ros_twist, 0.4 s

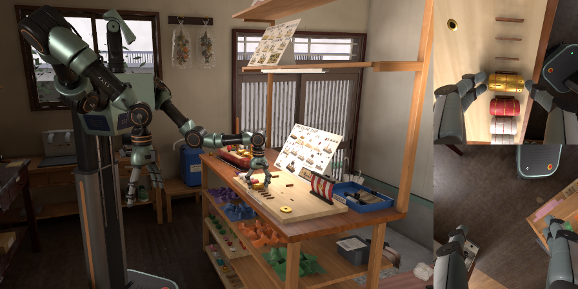R 411 -361 242, 0 0 -100, 0 100 0, 126, tips 0 -75 146, 12 74 147, -12 74 147. L 601 304 46, 0 0 -100, -76 -65 0, 66, tips 0 42 146, 12 -41 147, -12 -41 147. Base. Camera 920 -1077 593, -35 91 -24, 93 36 -1

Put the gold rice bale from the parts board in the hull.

right_twist: {linear: {x: 0.000, y: 0.000, z: 0.000}, angular: {x: 0.00, y: 0.00, z: 0.00}}
right_gripper: {position: 0.126}
right_thumb: {thumb_x: 0.000, thumb_y: 0.000, thumb_z: 0.000}
right_index: {index_x: 0.000, index_y: 0.000, index_z: 0.000}
right_middle: {middle_x: 0.000, middle_y: 0.000, middle_z: 0.000}
left_twist: {linear: {x: -0.001, y: 0.000, z: 0.000}, angular: {x: 0.00, y: 0.00, z: 0.00}}
left_gripper: {position: 0.057}
left_thumb: {thumb_x: 0.000, thumb_y: -0.011, thumb_z: 0.000}
left_index: {index_x: 0.000, index_y: 0.013, index_z: 0.000}
left_middle: {middle_x: 0.000, middle_y: 0.013, middle_z: 0.000}
cmd_vel: {linear: {x: 0.000, y: 0.000}, angular: {z: 0.000}}
